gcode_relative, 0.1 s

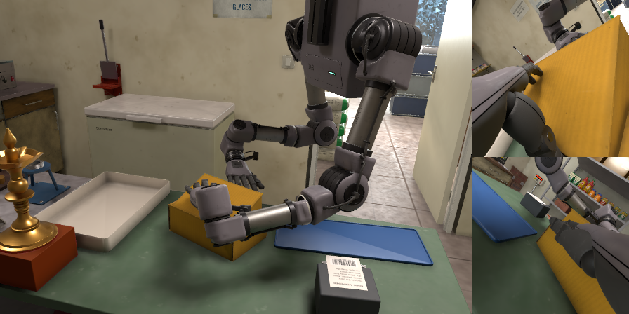R 274 -59 42, 4 40 -92, 9 91 40, 30, tips 55 104 74, 30 143 97, 5 154 102, -20 143 98, -44 120 88. L 419 77 78, -4 -40 -92, 9 91 -40, 96, tips 14 38 106, 29 -134 102, 5 -134 106, -19 -133 102, -45 -125 81. Base. Camera 630 993 607, -27 -90 -35, -96 28 3

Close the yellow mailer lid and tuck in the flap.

T1 G91 G1 X-8.9 Y-6.8 Z1.9
T1 M100 (ring) 0.0 -0.3 1.5
T1 M100 (little) 0.0 0.8 -1.8
T2 G91 G1 X-0.4 Y0.3 Z-0.8 A0.8 B0.1 C-0.2 S96.0
